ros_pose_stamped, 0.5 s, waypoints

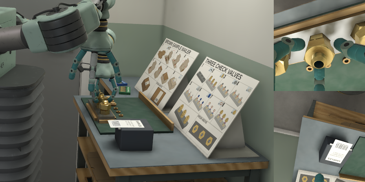R 403 -135 256, 0 0 -100, 0 100 0, 142, tips 0 -82 147, 71 41 147, -71 41 147. L 401 331 73, 0 0 -100, -48 87 0, 49, tips 0 33 147, 28 -16 147, -28 -16 147. Base. Camera 502 -1451 572, 2 97 -25, 100 0 7
right_pose: {position: {x: 0.4033, y: -0.1348, z: 0.2563}, orientation: {x: -0.002, y: -1.000, z: 0.000, w: 0.002}}
right_gripper: {position: 0.1421}
right_thumb: {thumb_x: 0.0000, thumb_y: -0.0818, thumb_z: 0.1467}
right_index: {index_x: 0.0707, index_y: 0.0408, index_z: 0.1467}
right_middle: {middle_x: -0.0707, middle_y: 0.0408, middle_z: 0.1467}
left_pose: {position: {x: 0.4008, y: 0.3305, z: 0.0726}, orientation: {x: -0.250, y: 0.968, z: -0.001, w: 0.001}}
left_gripper: {position: 0.0495}
left_thumb: {thumb_x: 0.0000, thumb_y: 0.0329, thumb_z: 0.1467}
left_index: {index_x: 0.0281, index_y: -0.0164, index_z: 0.1466}
left_middle: {middle_x: -0.0284, middle_y: -0.0163, middle_z: 0.1470}
base: {forward: 0.0000, left: 0.0000, turn_left: 0.000}

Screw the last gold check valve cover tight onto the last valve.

right_pose: {position: {x: 0.4032, y: -0.1350, z: 0.2563}, orientation: {x: -0.002, y: -1.000, z: 0.000, w: 0.001}}
left_pose: {position: {x: 0.4003, y: 0.3297, z: 0.0724}, orientation: {x: -0.307, y: 0.952, z: -0.001, w: 0.001}}
left_gripper: {position: 0.0434}
left_thumb: {thumb_x: 0.0000, thumb_y: 0.0289, thumb_z: 0.1467}
left_index: {index_x: 0.0241, index_y: -0.0144, index_z: 0.1466}
left_middle: {middle_x: -0.0234, middle_y: -0.0133, middle_z: 0.1470}
base: {forward: -0.0002, left: -0.0001, turn_left: 0.000}
